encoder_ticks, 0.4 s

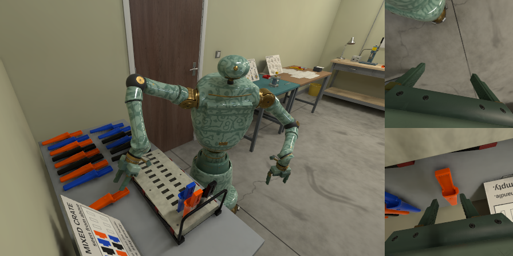R joints -21 123 -12 108 -139 48 -74, 469 -590 838, 32 -49 -81, 84 54 0, 52. L joints 9 55 -32 115 70 -94 68, 339 327 627, 0 0 -100, 0 100 0, 110. Torso joints 229. Base. Camera 1149 -400 1515, -85 16 -49, 16 99 6
1810,3450,1917,3272,467,2590,1200,52,2149,2673,1688,3362,2848,975,2822,110,229,0,0,2048

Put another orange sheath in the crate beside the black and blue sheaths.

1675,3411,2001,3233,375,2604,1263,52,2147,2674,1689,3363,2848,977,2821,110,228,0,0,2048
